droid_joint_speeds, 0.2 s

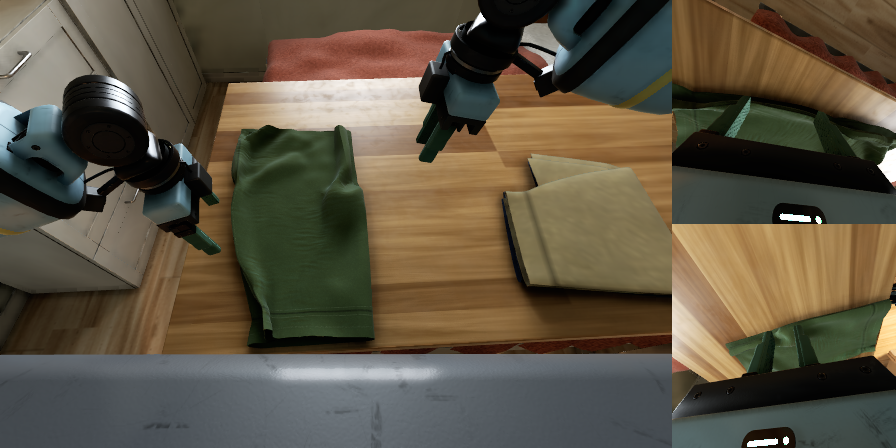R joints 116 36 -77 99 93 -93 -24, 524 -137 164, 2 16 -99, -100 4 -1, 28. L joints 92 51 -65 119 79 -92 -13, 450 207 65, 3 -15 -99, 97 24 -1, 90. Torso joints 382. Base. Head 0 58. Camera 192 0 470, 53 0 -85, 0 -100 0

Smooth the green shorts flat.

[0.00, 0.00, 0.00, 0.00, 0.00, 0.00, 0.00, 0.75, 0.04, -0.18, -0.02, 0.25, 0.06, -0.15, 0.34, 0.55, 0.000, 0.000, 0.000, 0.00, 0.00, 0.00]
